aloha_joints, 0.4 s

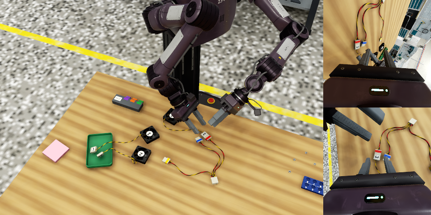R joints 127 -10 141 136 68 -29 -51, 433 -257 41, 62 28 -73, 41 -91 0, 40. L joints 65 10 -69 84 -49 -1 -18, 483 -228 104, 2 -85 -53, 24 -51 82, 40. Torso joints 683. Camera 1191 -795 1308, -56 28 -78, 50 86 -5
[1.140, 0.183, -1.202, 1.464, -0.863, -0.013, -0.306, 0.36, 2.211, -0.174, 2.454, 2.366, 1.194, -0.510, -0.899, 0.36, 0.683]

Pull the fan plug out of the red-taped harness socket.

[1.140, 0.183, -1.202, 1.464, -0.863, -0.014, -0.306, 0.36, 2.152, -0.184, 2.516, 2.312, 1.140, -0.582, -0.837, 0.27, 0.683]
